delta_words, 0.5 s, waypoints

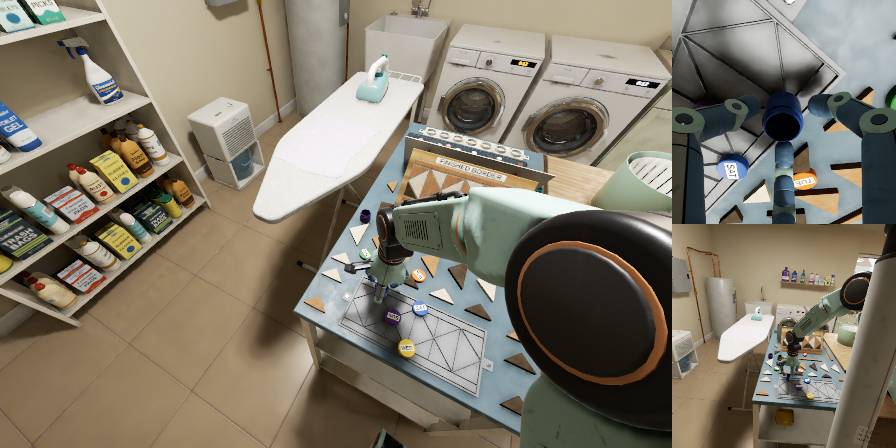R 119 624 303, 0 100 -1, 34 1 94, 47, tips 0 -31 146, 27 16 146, -27 16 146. Base. Camera 665, 0 77 64, 100 0 0

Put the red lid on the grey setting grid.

R right 19 up 37 away 17 tipaway 1 ccw 10 tipright 1 open 47t500476501i520512500m480512500 B500500500
